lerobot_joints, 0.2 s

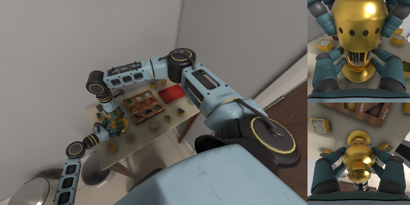R joints 93 19 -100 88 93 -80 -129, 478 -30 121, 0 0 -100, -95 -30 0, 53, tips 20 -33 130, 19 36 131, -19 34 131, -19 -33 131. L joints 4 13 -22 96 79 -50 20, 476 -24 48, 34 -90 -27, -94 -35 0, 44, tips 18 30 130, 19 -30 131, -19 -38 131, -19 38 131. Torso joints 693. Base. Head -33 50. Camera 119 -42 588, 53 -35 -77, -54 -84 0
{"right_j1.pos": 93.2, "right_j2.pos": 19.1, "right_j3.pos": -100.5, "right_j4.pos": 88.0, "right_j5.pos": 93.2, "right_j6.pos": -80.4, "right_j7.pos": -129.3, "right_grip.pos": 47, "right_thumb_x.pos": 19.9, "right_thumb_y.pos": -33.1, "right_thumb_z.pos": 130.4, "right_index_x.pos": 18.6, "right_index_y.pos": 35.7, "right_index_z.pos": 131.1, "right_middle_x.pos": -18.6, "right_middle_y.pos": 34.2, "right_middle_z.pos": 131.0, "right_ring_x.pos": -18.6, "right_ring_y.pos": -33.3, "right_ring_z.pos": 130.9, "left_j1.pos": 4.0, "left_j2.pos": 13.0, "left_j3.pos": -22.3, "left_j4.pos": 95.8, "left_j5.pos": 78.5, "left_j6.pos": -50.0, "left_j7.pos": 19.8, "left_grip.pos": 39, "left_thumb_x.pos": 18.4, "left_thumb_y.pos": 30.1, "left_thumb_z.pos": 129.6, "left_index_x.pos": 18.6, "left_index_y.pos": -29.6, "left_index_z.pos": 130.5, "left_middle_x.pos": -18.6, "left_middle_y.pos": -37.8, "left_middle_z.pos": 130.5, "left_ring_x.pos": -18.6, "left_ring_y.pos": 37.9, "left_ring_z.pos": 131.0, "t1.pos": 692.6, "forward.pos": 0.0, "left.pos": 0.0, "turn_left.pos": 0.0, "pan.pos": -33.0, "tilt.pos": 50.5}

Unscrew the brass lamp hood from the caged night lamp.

{"right_j1.pos": 93.1, "right_j2.pos": 19.3, "right_j3.pos": -100.0, "right_j4.pos": 88.2, "right_j5.pos": 93.2, "right_j6.pos": -80.9, "right_j7.pos": -160.3, "right_grip.pos": 34, "right_thumb_x.pos": 18.9, "right_thumb_y.pos": -12.1, "right_thumb_z.pos": 124.4, "right_index_x.pos": 19.6, "right_index_y.pos": 2.7, "right_index_z.pos": 121.1, "right_middle_x.pos": -17.6, "right_middle_y.pos": 2.2, "right_middle_z.pos": 121.0, "right_ring_x.pos": -17.6, "right_ring_y.pos": -1.3, "right_ring_z.pos": 120.9, "left_j1.pos": 3.9, "left_j2.pos": 13.0, "left_j3.pos": -22.1, "left_j4.pos": 95.8, "left_j5.pos": 79.0, "left_j6.pos": -50.1, "left_j7.pos": 19.3, "left_grip.pos": 26, "left_thumb_x.pos": 18.4, "left_thumb_y.pos": 9.4, "left_thumb_z.pos": 123.6, "left_index_x.pos": 18.6, "left_index_y.pos": 5.5, "left_index_z.pos": 115.8, "left_middle_x.pos": -18.6, "left_middle_y.pos": 4.9, "left_middle_z.pos": 115.6, "left_ring_x.pos": -18.6, "left_ring_y.pos": -7.1, "left_ring_z.pos": 114.1, "t1.pos": 692.0, "forward.pos": -0.1, "left.pos": -0.2, "turn_left.pos": 0.0, "pan.pos": -33.0, "tilt.pos": 50.5}
